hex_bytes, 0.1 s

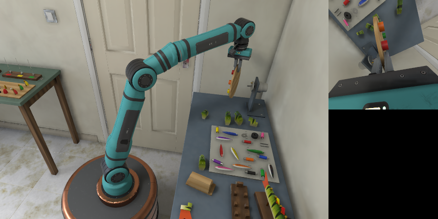R 399 576 1106, 6 100 1, -87 5 49, 8. Base. Camera 875, 0 61 79, 100 0 0

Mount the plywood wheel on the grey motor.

76B75E88C7E680E755FFF800800800
